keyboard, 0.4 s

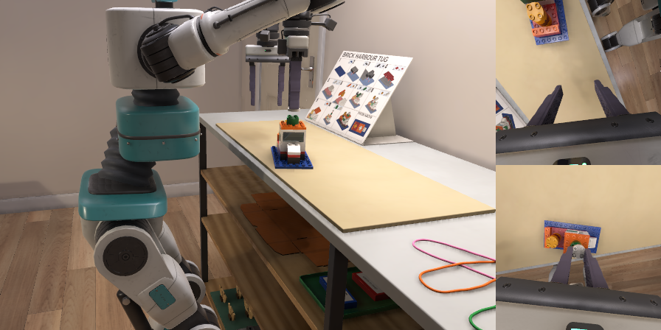R 119 183 1143, 0 100 -1, -2 -1 -100, 24. L 59 214 1368, 0 100 0, -100 0 -1, 70. Base. Camera 1204, 0 29 96, 100 -1 0

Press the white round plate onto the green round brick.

R> a1 f3 w4 q1 x11
